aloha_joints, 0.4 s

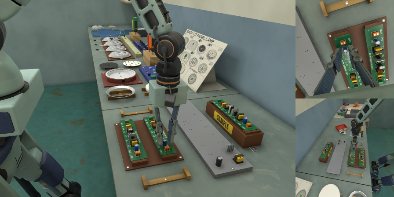R joints -15 43 -27 113 35 32 51, 474 -54 56, 0 0 -100, -100 -5 0, 22. Torso joints 401. Base. Camera 304 -591 467, 18 88 -45, 98 -20 0
[-0.260, 0.752, -0.467, 1.970, 0.615, 0.564, 0.889, 0.16, 0.401, 0.000, 0.000, 0.000]

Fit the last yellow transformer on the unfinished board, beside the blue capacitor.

[-0.201, 0.830, -0.510, 1.717, 0.560, 0.748, 0.928, 0.28, 0.401, 0.000, 0.000, 0.000]
